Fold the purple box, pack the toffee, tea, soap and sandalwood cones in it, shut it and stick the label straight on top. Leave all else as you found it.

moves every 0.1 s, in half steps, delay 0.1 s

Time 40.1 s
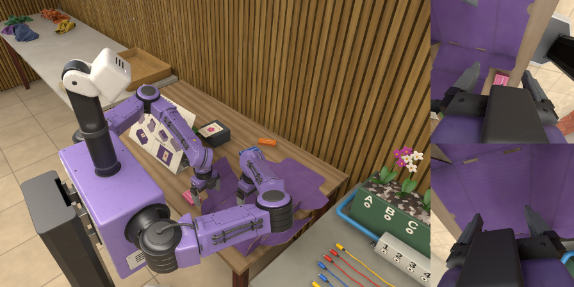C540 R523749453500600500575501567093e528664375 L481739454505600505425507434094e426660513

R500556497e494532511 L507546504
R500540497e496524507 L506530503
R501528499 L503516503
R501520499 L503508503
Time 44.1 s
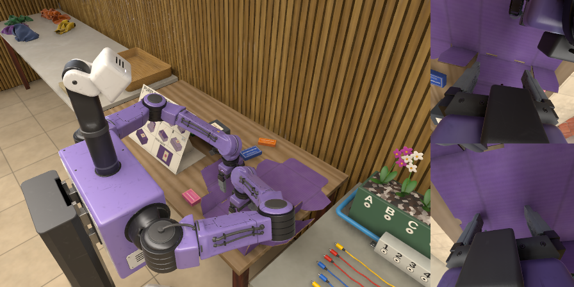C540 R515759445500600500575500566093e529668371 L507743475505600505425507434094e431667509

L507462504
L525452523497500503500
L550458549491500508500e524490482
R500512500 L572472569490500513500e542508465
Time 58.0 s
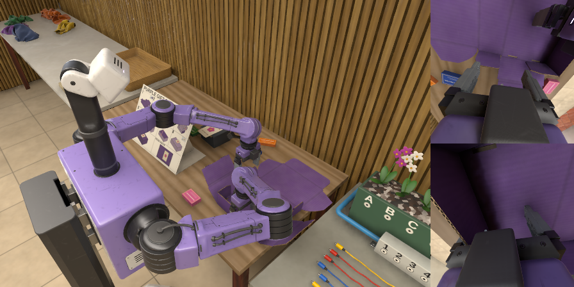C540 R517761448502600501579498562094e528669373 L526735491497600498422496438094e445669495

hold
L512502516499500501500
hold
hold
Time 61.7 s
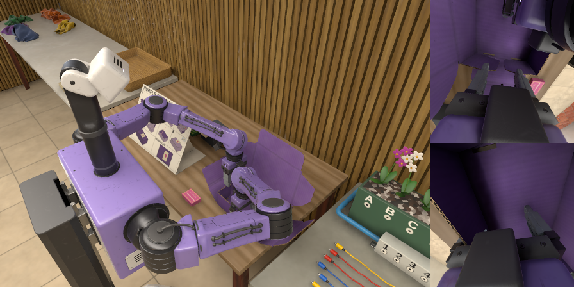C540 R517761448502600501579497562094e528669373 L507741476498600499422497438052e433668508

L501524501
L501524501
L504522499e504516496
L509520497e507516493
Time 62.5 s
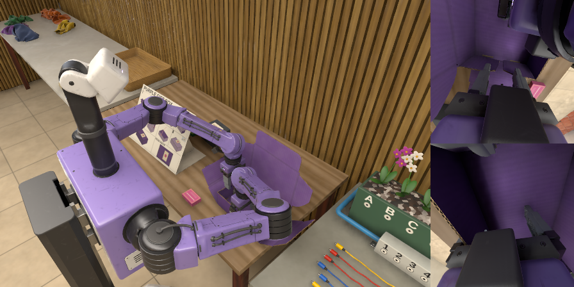C540 R517761448502600501579497562094e528669373 L508742474501600501422501438051e433669508

hold
hold
L503518503499500504491
hold
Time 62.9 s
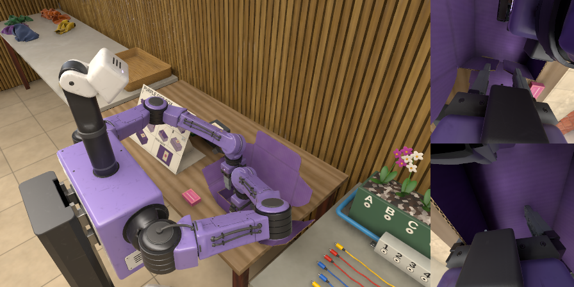C540 R517761448502600501579497562094e528669373 L508742474501600501422501438051e433669507

L503518500
R500512500
R500508500
R499504499 L501516501
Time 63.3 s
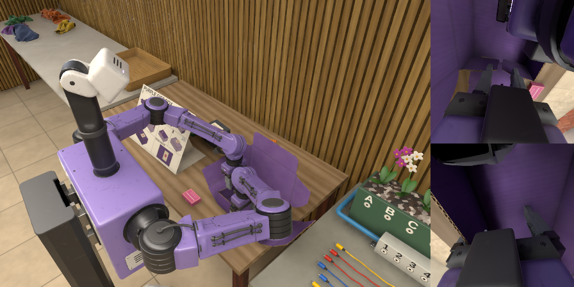C540 R517761448502600501579498562093e528669373 L508743473500600501422500438041e434669507

R492490494
R487472490e504486490
R487442490e507470482
R490412493e509456478
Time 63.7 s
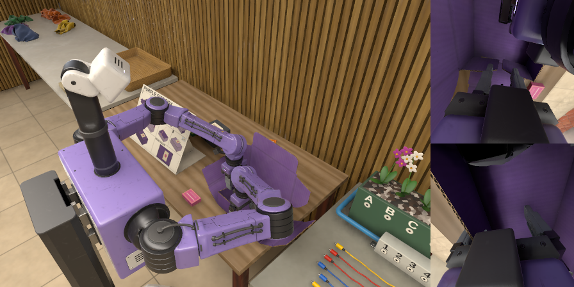C540 R515757446501600500578499562093e529667371 L508743473500600500422500438041e434669507

R493384496e506436477
R496364496499502501460e505424470
R506356486500510503460e504420458
R522362471500520506462e503426445
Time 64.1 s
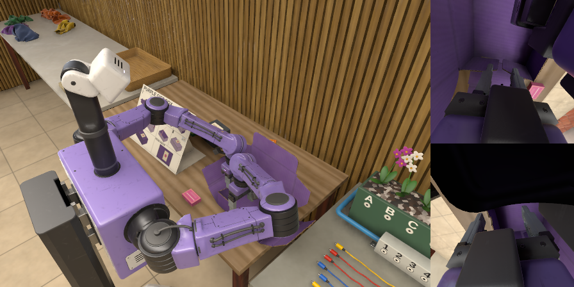C540 R514737445500600501579499561053e530656367 L508743473500600500422500438041e434669507

R552398444500542511500e504446418 L500514503500500500500
R582436421500564517500e505470395
R605468405501580521500e504496383
R615482398501586524500e498506380
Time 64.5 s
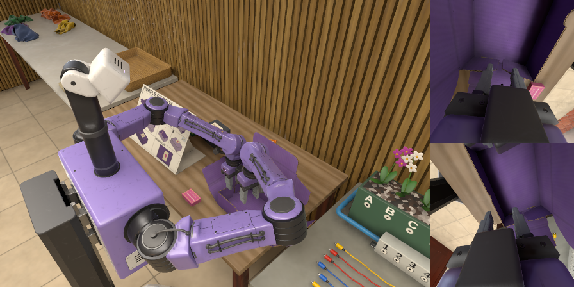C540 R522724436495600502591504541044e530650357 L508743473500600500422500438041e434669507

R617488396501588524500e491510384
R617490396502588523500e485512392
R617490396501588521500e481512402
R618490398501588521500e479512415
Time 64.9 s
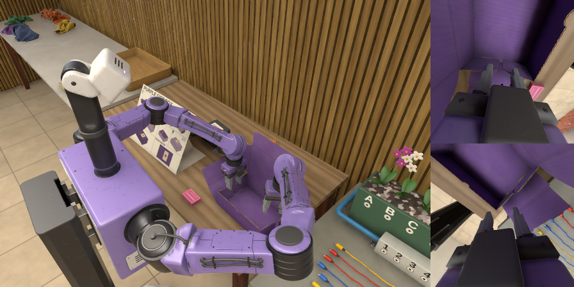C540 R543721417483598510598518487044e529651333 L508743473500600500422500438041e434669507

R618490398501588521500e480512430
R619494399502588523500e480514439
R615506403504586524500e484520452
R604528414507580527500
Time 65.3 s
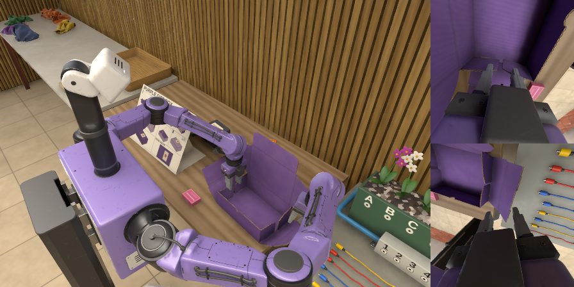C540 R562720401479595521577530444044e525654322 L508743473500600500422501438041e434669507

R569568445512558527500
R536600477518534524500
R508608500518514519500
R498592510515504513500
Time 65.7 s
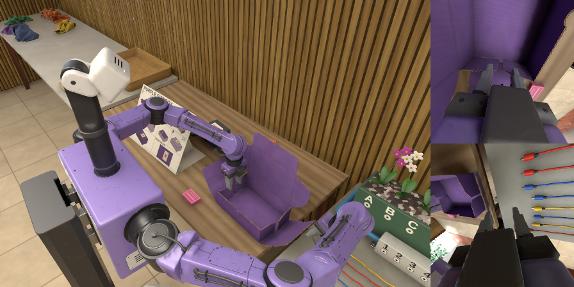C540 R570730394473590533556543429044e525657321 L508743473500600501422501438041e434669507

R497560511510500507500
R498532507506500503500
hold
hold
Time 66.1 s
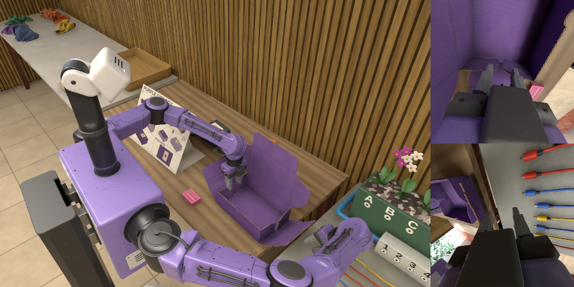C540 R570740395469587539553550431044e526662324 L508743473500600500422500438041e434669507

R500502503
hold
Re500508494
Re496520493 Le501510499
Re496530490
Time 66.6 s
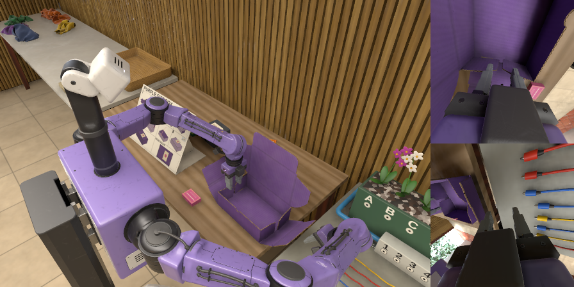C540 R569740395469587539553550432044e526662323 L508743473500600500422501438041e434669507

Re495532491
Re493536490
Re493534490
Re493536493
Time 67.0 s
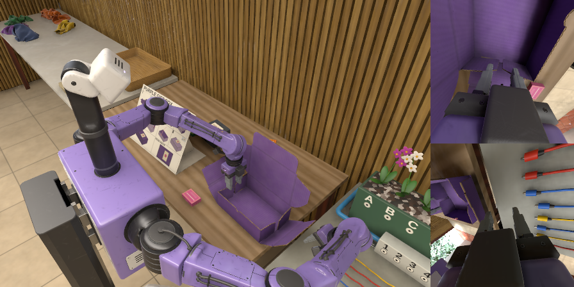C540 R569740395469587539554550432044e526667322 L508743473500600500422500438041e434670507

hold
Re494522497
hold
hold
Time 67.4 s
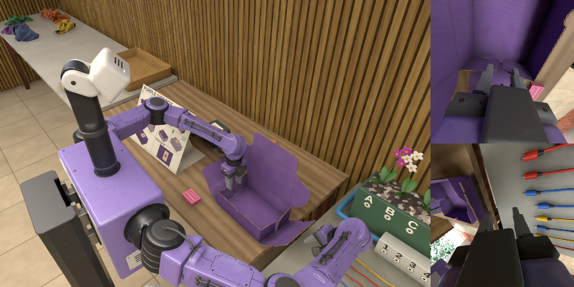C540 R569740395469587539554550432044e525672321 L508743473500600500422501438041e434669507

hold
hold
hold
R484500524500500500503
R461494552503500503500
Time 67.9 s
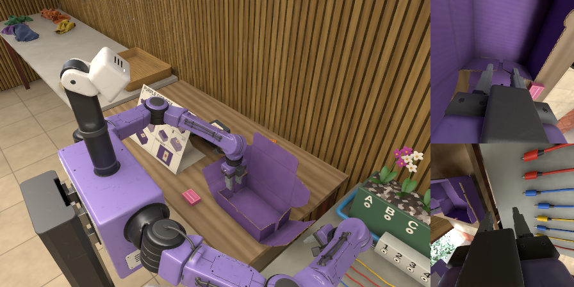C540 R569740395469587539553550432044e524673321 L508743473500600500422501438041e434669507

R422480603515500513500
R391468641528500523519e507512519
R391474641532500525500e507520521
R410492614526500522515e505524523
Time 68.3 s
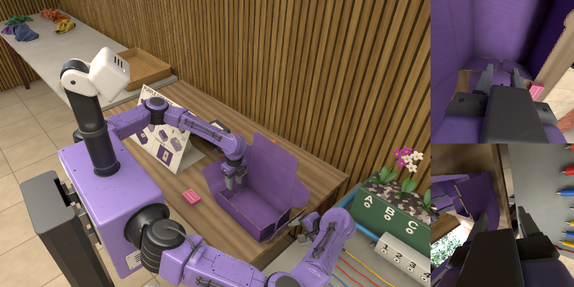C540 R557737411464581546550559436066e525673322 L508743473500600501422501438041e434669507

R433508586521500516500e504524521
R446518571517500514500e504524524
R456522559513500510500e502524523
R464522549506500506495
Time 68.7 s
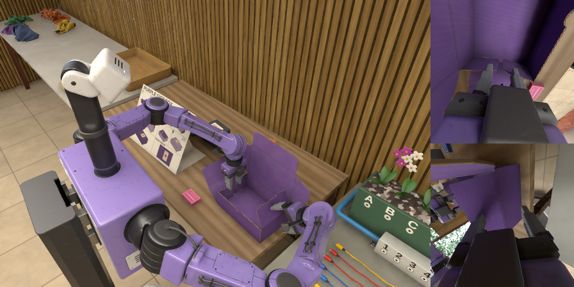C540 R545737425457571555544570444081e526677326 L508743473500600501422501438041e434670507

R472522538493500496500
R480524528479500484500
R488526520468500475500
R493528513464500471500
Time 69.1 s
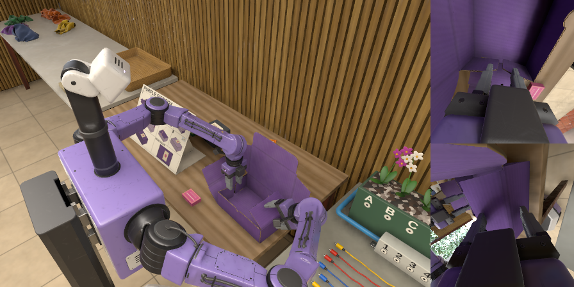C540 R541741431460576551547565439076e527677331 L508743473500600501422501438041e434669507

R498528507461500468500
R501530504460500467493
R504530501457500467500e513480548
R504530499457500467491e512484553
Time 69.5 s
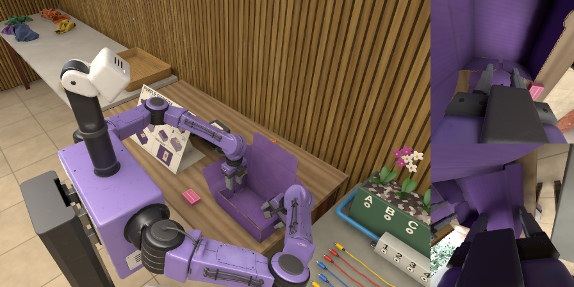C540 R540745432472589535555545429069e529674335 L508743473500600500422501438041e434669507

R507532496460500469500
R509532495462500470492
R510530493467500474500
R511526492472500474491
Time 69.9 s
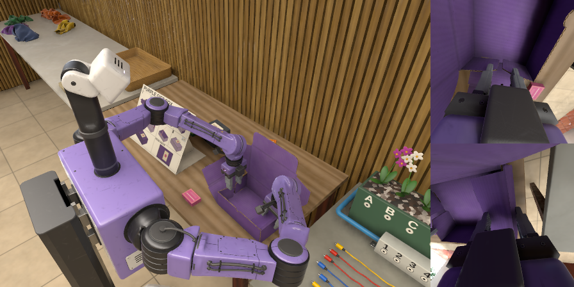C540 R541750431490599513561516422056e531671346 L508743473500600500422501438041e434670507

R514524492485502467500
R517526492501502458490e499502487
R521526491518502452488
R523526492526500452496
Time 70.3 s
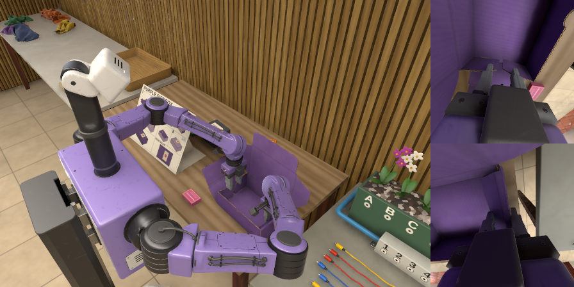C540 R543753430508599508561502421035e531670348 L508743473500600500422501438041e434670507

R520520495532500455500
R517514498529498461500
R513514496520500472500
R513514493510500485500
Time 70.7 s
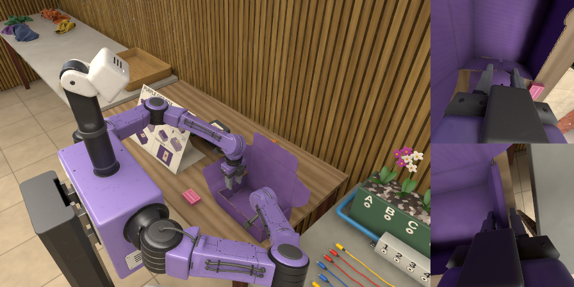C540 R545755430531592524561500421035e530672340 L508743473501600500422501438041e434670507

hold
R510512493499500499472
hold
L501516501
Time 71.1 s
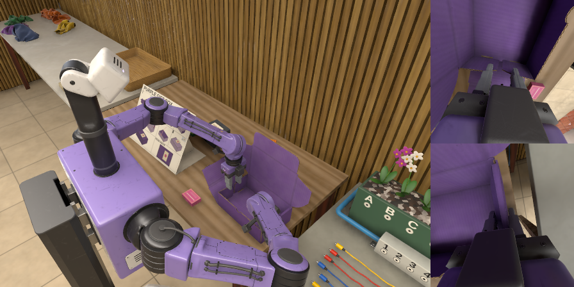C540 R545755430534590529562502421026e530673337 L508743473501600500422501438041e434669507

hold
hold
R504512499
hold
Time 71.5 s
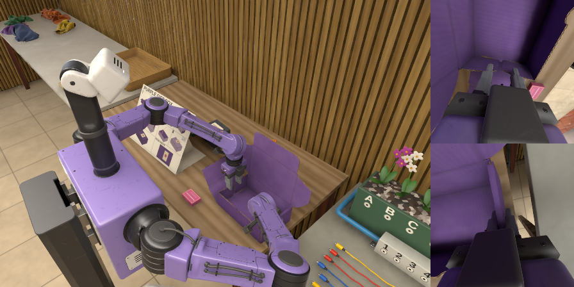C540 R546755429534590529562502421016e530673336 L508743473500600501422501438041e434669507

hold
R503512500496500499510
hold
hold
hold
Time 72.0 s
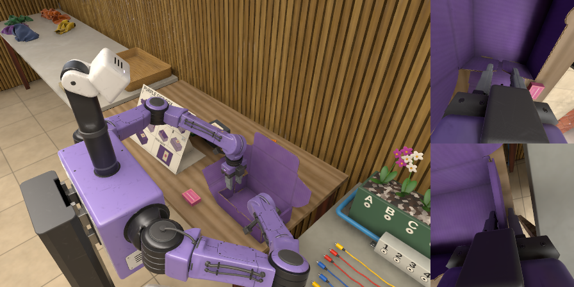C540 R546756429534590527562500421026e530673337 L508743473500600500422500438041e434669507

hold
hold
R503502500499500501480
hold
hold
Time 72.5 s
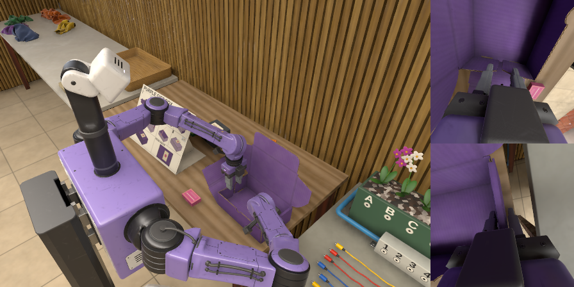C540 R546756429534590527562500421022e530673337 L508743473500600500422500438041e434669507

hold
hold
hold
R501508501500500500497 L500478503
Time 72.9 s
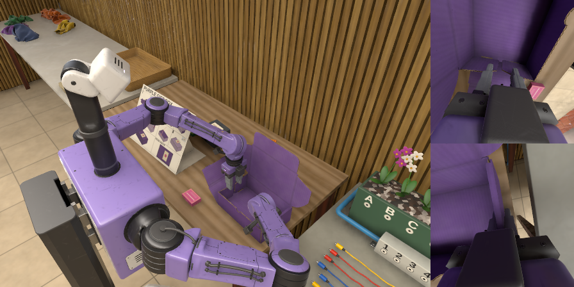C540 R546756428534590527562500421013e530673337 L508743473500600501422500438041e434669507

R501512501 L500440503
R501518501 L498392507500496500500e488444514
R503522500500502500508 L491366514497484500503e480430517
R503526500 L469388540494450500500e451434533
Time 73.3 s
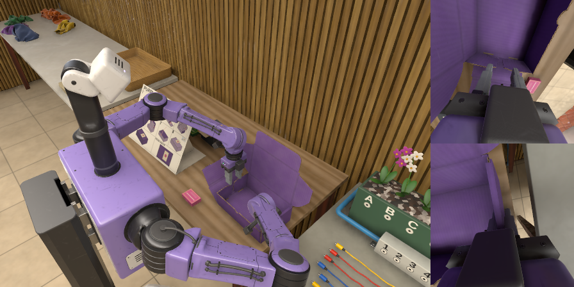C540 R546757429535590527562500421014e530673337 L507730474500600500423500436045e432662509

R501522501 L449426568490414501500e428444544
R501522501 L432464593489388503500e406460552
R501520501 L424486603486374503500e394476552
R501514501 L423496605486370503500e389482546
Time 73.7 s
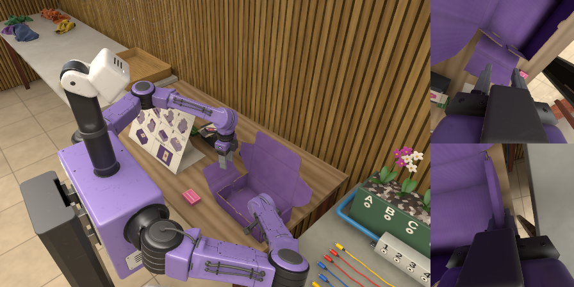C540 R546758429534590527561500421014e530673338 L498720486502600495466496406045e419655516

R503510500 L423500605486368503500e385486539
R503508500 L424504606484368504500e388490530
L427514600483374502500e392500523
L449552571482404498500e416522517
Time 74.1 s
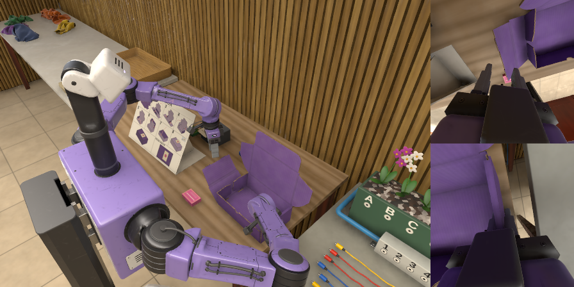C540 R546758429534590526561500421014e530673338 L486720503507599490537488408045e400653522

L472594538482438495500e452542510
L493608510485470493500e479552507
L504596499487488493500e497544503
L506562494492496494500
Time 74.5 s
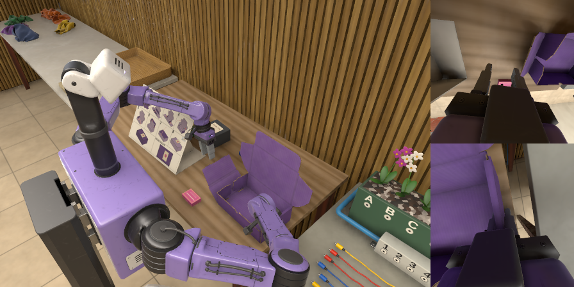C540 R546758428534590526561500421014e530674337 L482733507512598484560479423045e395658523

hold
hold
hold
hold
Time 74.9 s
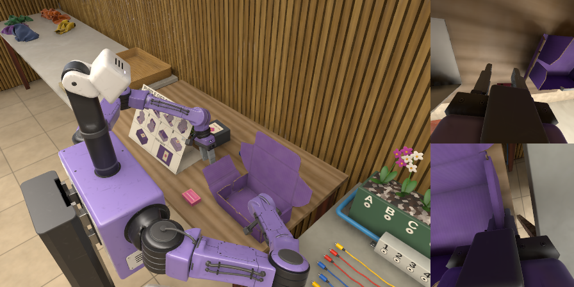C540 R546758428534590526561500421014e530674337 L483739507515597481560476424045e395661524

hold
hold
hold
hold
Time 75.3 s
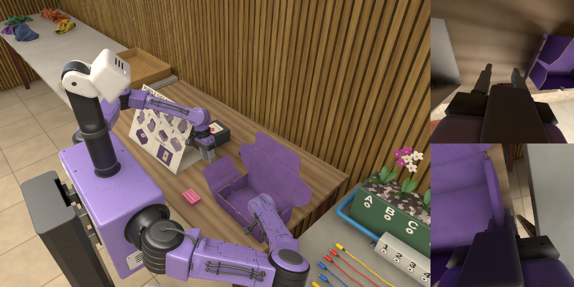C540 R546758428534590526561500421014e530674337 L483739507515597481560476424045e395661524

L501500499
hold
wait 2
L514500486490500493503
L528498468482500484500
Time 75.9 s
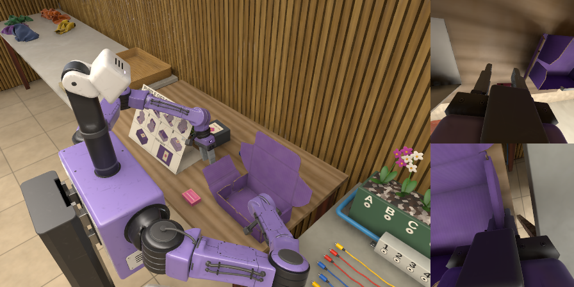C540 R546758428534590526561500421014e530674337 L483739506515597481560476424045e395661524

L541492453475500480500
L546486442472500477500
L551484437468500475500
L551486437467500474504e501532499
